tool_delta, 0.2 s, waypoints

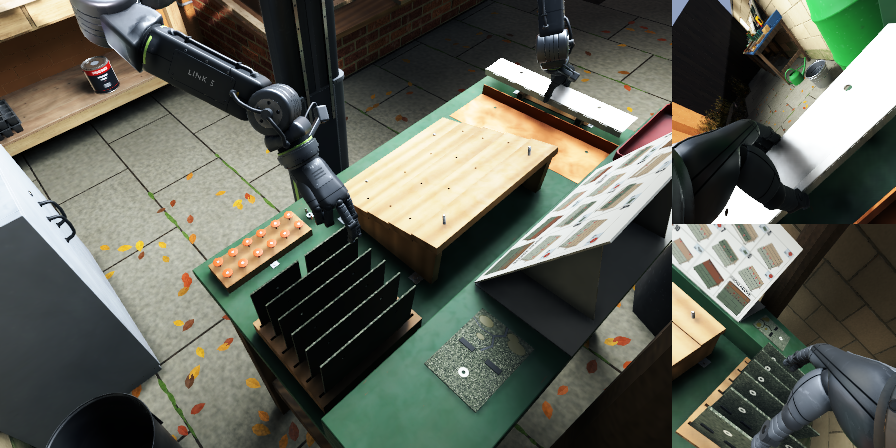R -46 560 489, 0 100 0, 65 0 -76, 81, tips 13 -11 103, 20 89 104, 5 90 105, -8 34 56, -18 32 50. L 549 754 1076, -5 100 7, -79 0 -61, 58, tips 13 -5 105, 17 -76 105, 3 -73 105, -10 -78 102, -23 -74 91. Base. Camera 1625, -6 76 65, 100 8 0

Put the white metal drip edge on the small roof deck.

R500500500500501500500t500500500i500500500m500500500r500500500l501500501 L480505489501500521486t499480498i501511501m500500501r500503500l500501500 B500501500
